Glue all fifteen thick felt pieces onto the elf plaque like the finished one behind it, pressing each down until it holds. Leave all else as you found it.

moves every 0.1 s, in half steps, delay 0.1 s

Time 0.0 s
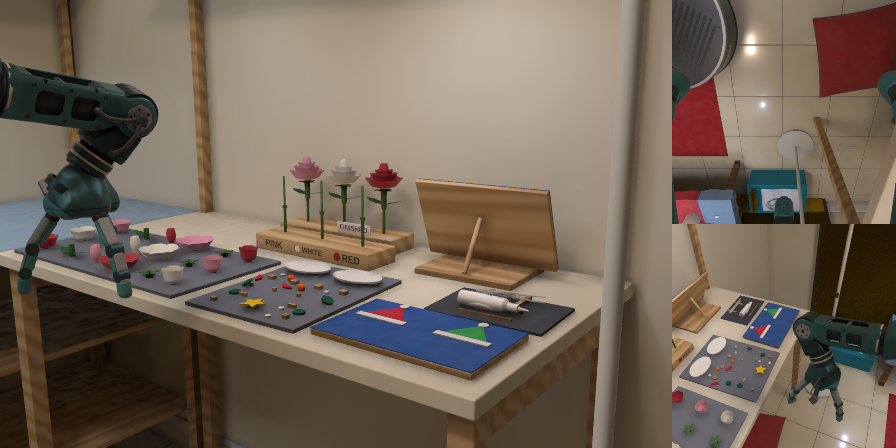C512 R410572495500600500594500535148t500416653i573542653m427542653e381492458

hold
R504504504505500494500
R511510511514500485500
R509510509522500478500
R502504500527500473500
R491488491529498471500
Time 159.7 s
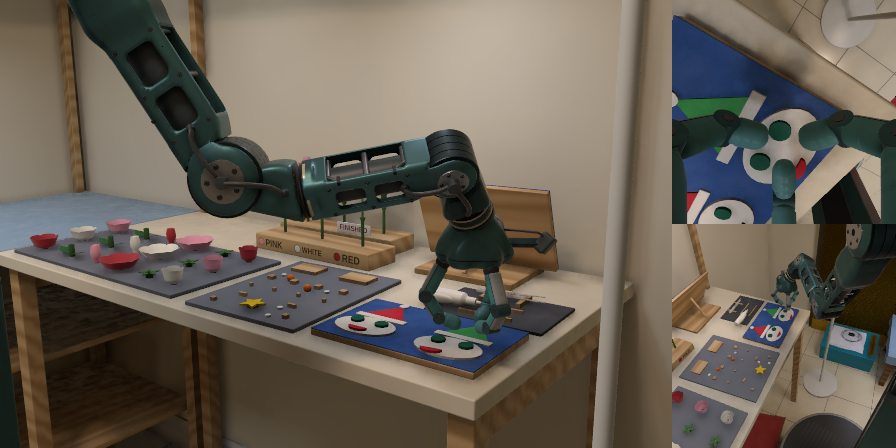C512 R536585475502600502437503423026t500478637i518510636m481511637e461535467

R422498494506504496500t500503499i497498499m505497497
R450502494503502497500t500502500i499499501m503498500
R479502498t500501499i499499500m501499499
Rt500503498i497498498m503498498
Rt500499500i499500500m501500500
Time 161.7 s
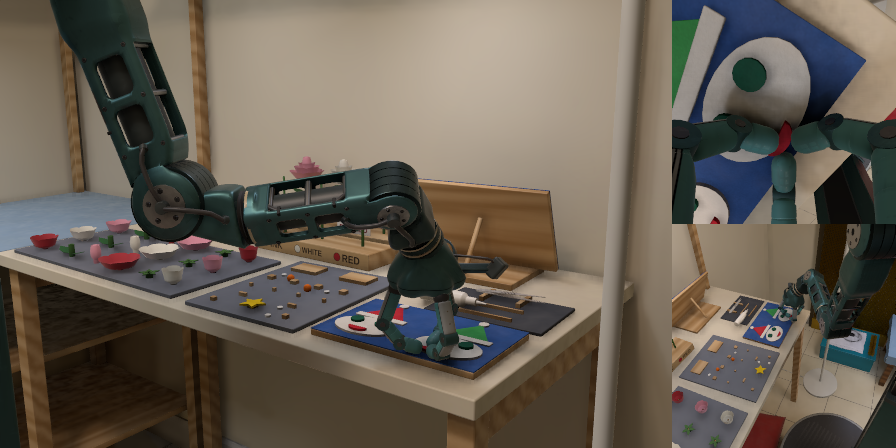C512 R528594474504600504436506423012t500487637i513508637m487507637e449539467

Rt500502498i496498497m504498497
Rt500503497i495497495m505497495
Ri495497496m505497496
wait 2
Rt500502499m504498497
R500498500i496498497
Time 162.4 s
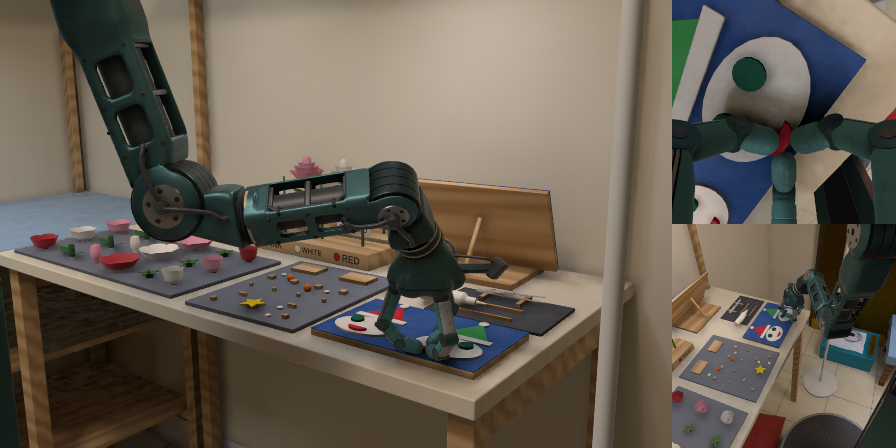C512 R528594474504600504436506423012t500486636i513507636m488507636e449539467

R500496500
R500494500m503498498
R500490500i497498498
R500486500
R506480500497504503500t500502499
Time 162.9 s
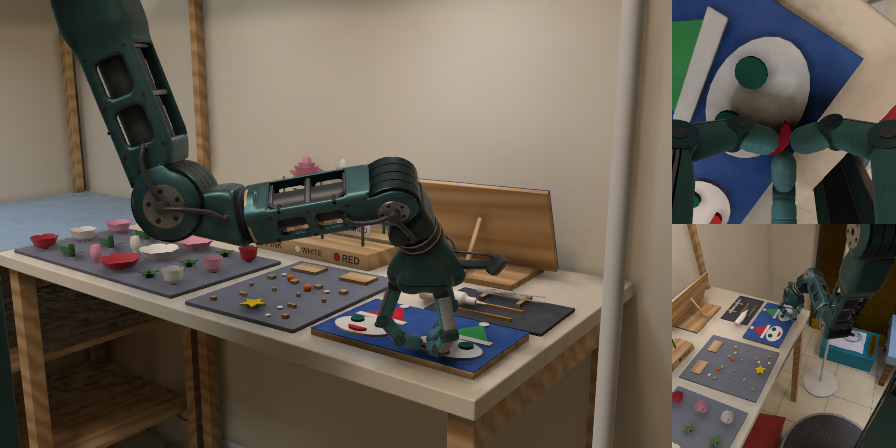C512 R528592474504600504436506423011t500486636i513507636m488507636e449539467

R513474499496508505500
R518472499493510506500
R516476498493508506500
R511484500
hold
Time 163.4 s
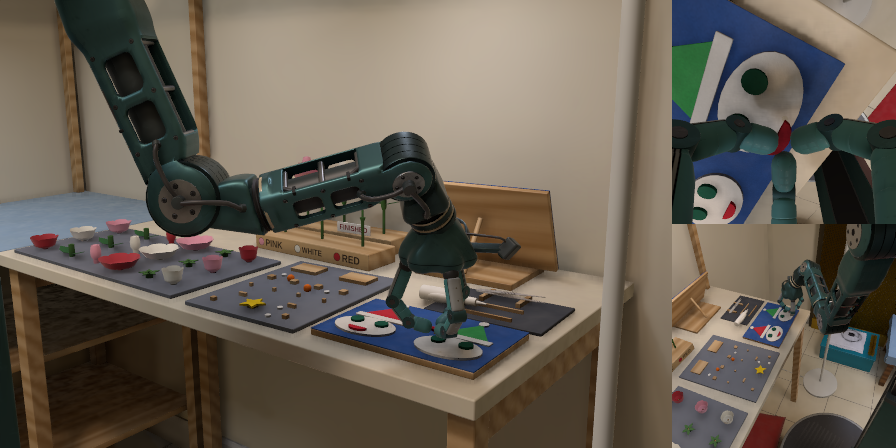C512 R532586474500600500432500427011t500486636i513507636m488507636e454538467

R498500499500502500500
R498500499
hold
R500502500500498500500t500503498i496497497
R501516498500490500500t500504498i494496496m505496496
R500530496500486500500t500504497
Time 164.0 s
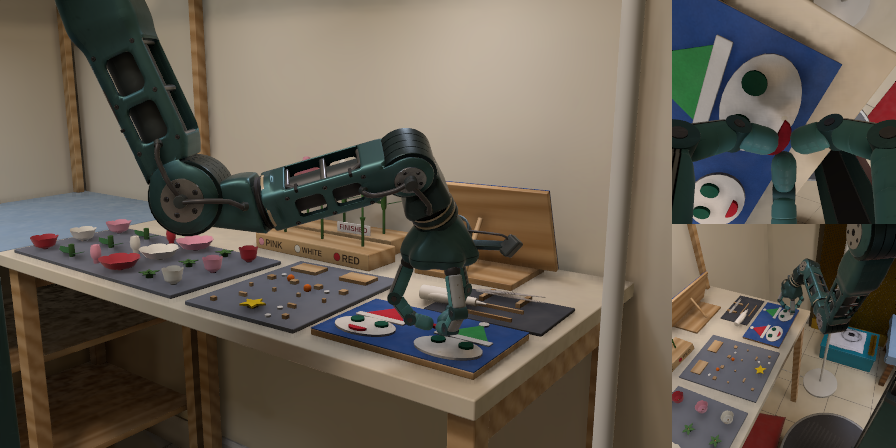C512 R531587474500600500433500426011t500486636i513507636m488507636e454538467

R500532496500490500500
R500528500t500505497i495496496
R500520500
R499514502t500507495i497497498m502498499
R500508500i498498499m501498500
